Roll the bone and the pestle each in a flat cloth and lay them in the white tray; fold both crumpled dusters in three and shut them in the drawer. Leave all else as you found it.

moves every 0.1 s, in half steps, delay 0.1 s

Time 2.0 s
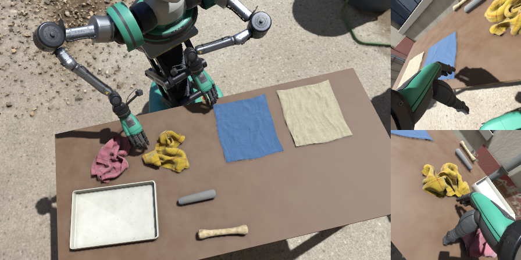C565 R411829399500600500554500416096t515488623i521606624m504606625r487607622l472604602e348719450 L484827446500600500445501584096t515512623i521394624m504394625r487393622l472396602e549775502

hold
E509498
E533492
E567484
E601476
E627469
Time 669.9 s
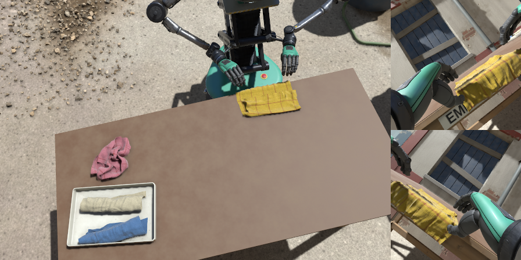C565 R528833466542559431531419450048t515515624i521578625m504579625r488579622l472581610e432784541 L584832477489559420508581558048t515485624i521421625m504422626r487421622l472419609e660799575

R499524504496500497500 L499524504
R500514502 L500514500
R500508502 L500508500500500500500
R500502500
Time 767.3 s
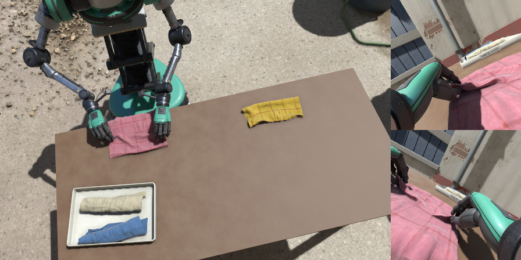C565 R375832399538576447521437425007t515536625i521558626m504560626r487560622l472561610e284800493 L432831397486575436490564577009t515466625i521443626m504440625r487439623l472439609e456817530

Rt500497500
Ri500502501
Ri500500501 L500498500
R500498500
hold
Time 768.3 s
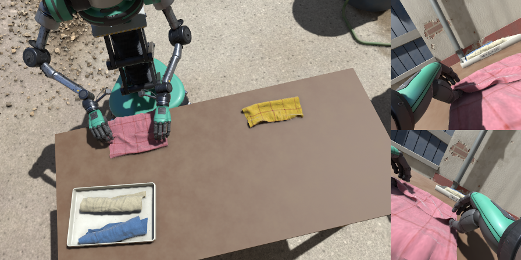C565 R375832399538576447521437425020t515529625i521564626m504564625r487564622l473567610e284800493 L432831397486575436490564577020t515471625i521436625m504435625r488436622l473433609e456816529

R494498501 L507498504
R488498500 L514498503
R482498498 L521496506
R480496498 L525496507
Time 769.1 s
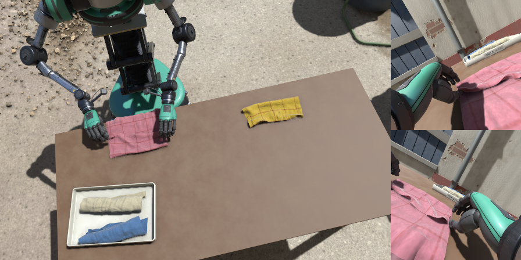C565 R370831398538575447521437425020t515529625i521564626m504564625r487564622l473567610e280798494 L438830400486575436490564576020t515471625i521436625m504435625r488436622l473433609e462815532

R481486502 L520486510
R483484503 L518486510
R485488501 L513488509e523488507
R489492502 L509490506e518490504
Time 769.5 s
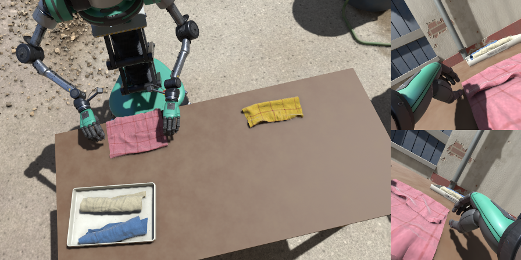C565 R366829399538575447521437425020t515529625i521564626m504564625r487564622l473567610e277795495 L443827402486575436490564576020t515471625i521436625m504435625r488436622l473433609e466813534

hold
R498498502
R500498500
hold
hold
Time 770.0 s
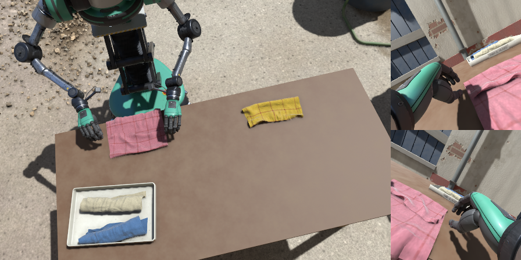C565 R364827399538575447521437425020t515529625i521564626m504564625r487564622l473567610e275794495 L444826402486575436490564577020t515471625i521436625m504435625r488436622l473433609e468812534

R501498504498500502500t500495500i500505500m500505500r500505500l500505500 L498498508498500498500t500505500i500495500m500495500r500494500l500494500
R502496511495500503500t500490500i500511500m500510500r501510500l500510500 L495496515496502497500t500511500i500489500m500489500r500490500l500490500
R502494521491498504500t500485500i500515500m500513500r501510500l500514500 L488492530495504495500t500516500i500485500m500487500r500487500l500487500
R502490531489496504500t500488500i500512500m500512500r500511500l500512499 L481490543492504490500i500488500m500488500r500489500l500490500
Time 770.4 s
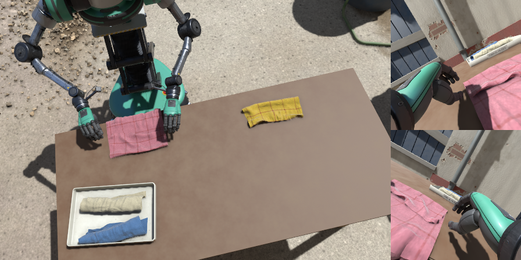C565 R364827400537575445522435427034t515522625i521572626m504571625r488571622l473574610e275794496 L443826404487574435491565576035t515478625i521428625m504428625r488428622l473426610e468813536

R504488542487494505500r500509500e485500521 L474488556490504488500m500493500r500492500l500493500
R505486546484494507500e483500523 L473488562488506487500
R506490548482494507500l500501500e484502527 L472488566486506487500
R506492550482494507500 L472492566486506487500
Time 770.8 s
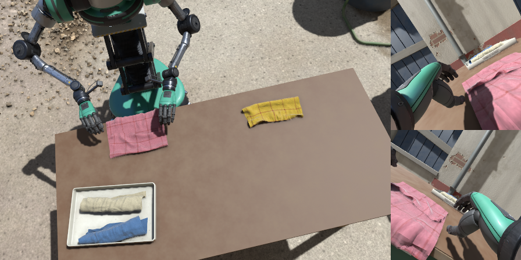C565 R365824408536571439527430435053t515513625i521581626m504581625r488581622l473584609e272794500 L438823415490571430500570571053t515487625i521419625m504419625r488418622l472417610e467816546

R506496552483494503500 L470496567487506491500
R506506558485494501500 L468504567487506495500
R508514561488494498500 L468512567488506498500
R507518563489494496500 L468518565488506500500
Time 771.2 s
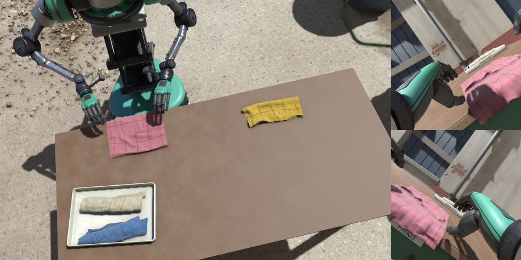C565 R367824419537564433532423444053t515513625i521581626m504581625r488582622l473584609e270796507 L432823429492564424507577564054t515487625i521419625m504419625r488418622l472417610e462818560

R506522558489496494500e496514538 L471522561487506501500
R508528553491496494500e500512531 L473528554487504501500
R508536540491498494500e505516524 L475534540489502502500
R508540528493498494500 L480538527491502502500
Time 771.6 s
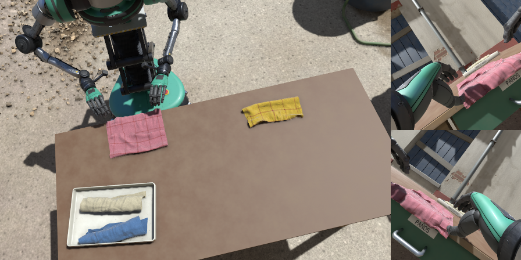C565 R368829430542558430530419450053t515513625i521581626m504581625r488582622l473584609e269799515 L426828440489557419508582557054t515487625i521419625m504419625r488418622l472417610e452820575

R509542518493498496500 L487542516494502501500
R506538509495498497500 L492536509494500501500
R505528505 L495526503
R502518502498500498500 L496516501
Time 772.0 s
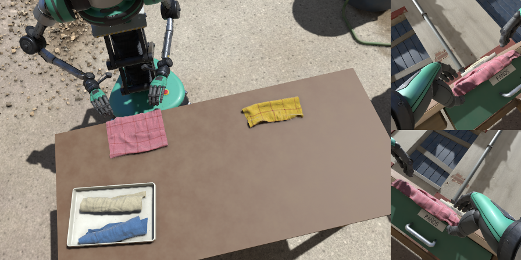C565 R370837434544553428528416454053t515513625i521581626m504581625r488582622l473584609e272803518 L424835443488553416508585553054t515487625i521419625m504419625r488418622l472417610e441821579

R502508502 L498508502
hold
hold
hold
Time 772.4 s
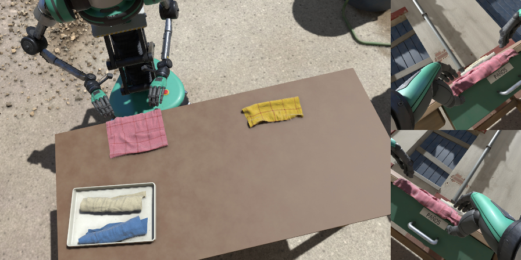C565 R370838434545553428527415455053t515513625i521581626m504581625r488582622l473584609e273804518 L423837444488553416508585553054t515487625i521419625m504419625r488418622l472417610e439821579

R498502498 L500500498
R499504496 L501502496498500502500
R502506492498500500500 L502506492496500501500
R502508488496500499500 L502508488
R503510484494500499500 L505510485496500499500
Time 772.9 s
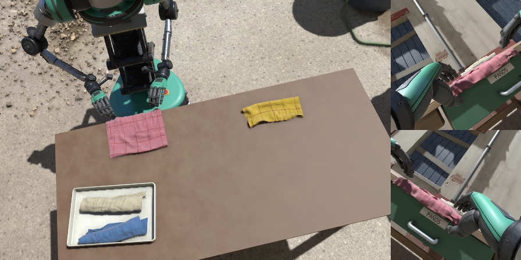C565 R370839433545552427527415456053t515513625i521581626m504581625r488582622l473584609e273804517 L423838443487552415507586551054t515487625i521419625m504419625r488418622l472417610e438821578

R502508480496500497500 L506508481496500501500
R505506476496500497500 L506506479496500501500
R504502472 L505502476496500501500
R506502473498500498500 L504500478
